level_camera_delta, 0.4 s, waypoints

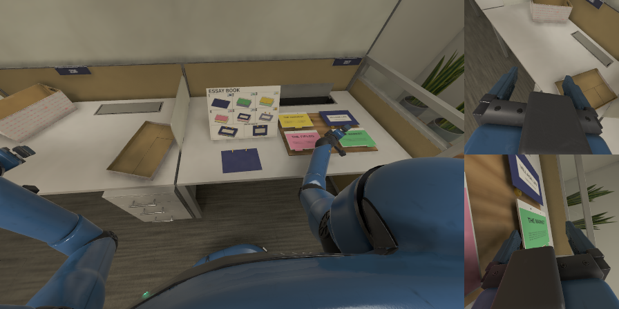R 622 630 636, 76 24 60, 29 -96 2, 94. L -631 354 244, -66 53 53, 63 0 78, 94. Base. Head -17 52. Camera 1471, 0 79 61, 100 0 0

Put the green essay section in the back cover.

R532521522499500501500 L500500500 B500500500
